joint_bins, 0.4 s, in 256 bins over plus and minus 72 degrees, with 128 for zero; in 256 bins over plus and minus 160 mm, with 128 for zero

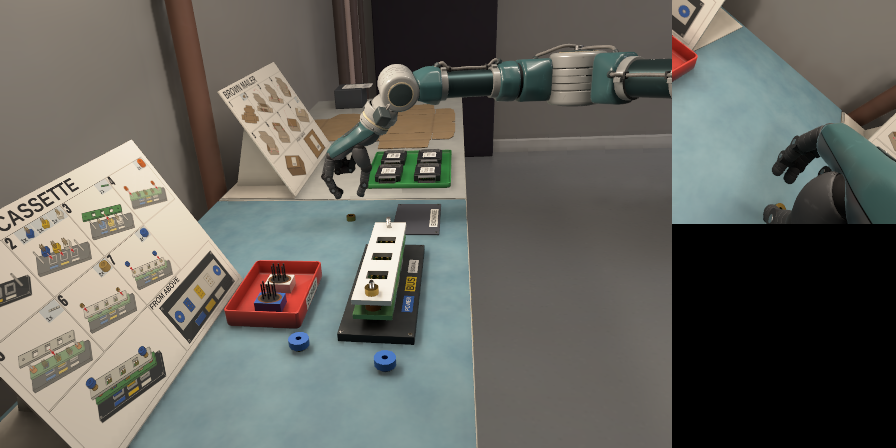R joints 79 58 -76 68 73 -57 16, 682 -405 937, 0 -1 -100, 100 -7 0, 28, tips 15 25 124, 24 68 125, 7 69 125, -10 40 66, -22 39 60. Torso joints 655. Base. Camera 542 588 1325, 16 -90 -42, -99 -13 -9

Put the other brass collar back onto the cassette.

120 124 131 109 136 137 110 75 128 128 128 128 128 128 128 128 128 128 128 128 128 128 128 128 128 128 128
